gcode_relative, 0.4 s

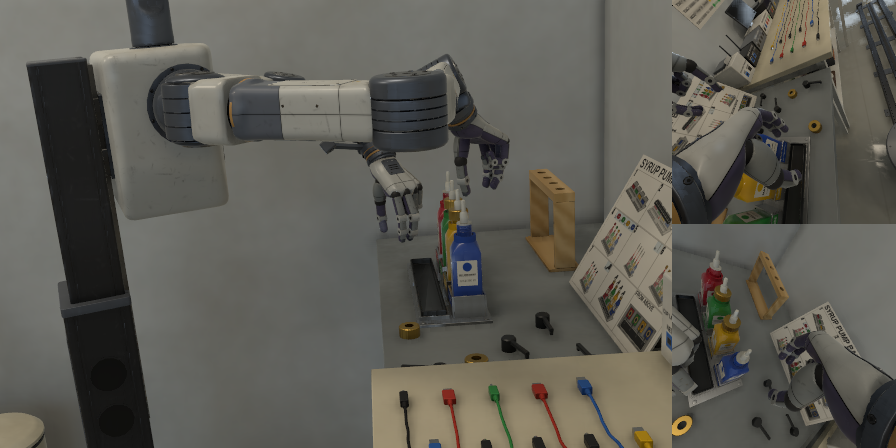R 560 -180 272, 0 0 -100, 94 33 0, 49, tips 15 15 124, 24 79 125, 6 79 125, -10 40 66, -21 39 59. L 450 -48 177, -1 0 -100, -13 99 0, 63, tips 15 -8 124, 24 -86 125, 6 -86 125, -10 -40 66, -22 -39 59. Base. Camera -142 -1372 587, 32 91 -26, 93 -36 -9

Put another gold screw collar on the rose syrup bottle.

T1 G91 G1 X0.0 Y0.0 Z0.0 A0.0 B0.0 C0.0 S49.1
T2 G91 G1 X-18.2 Y-62.6 Z-71.2 A-0.1 B-0.5 C9.5 S63.3
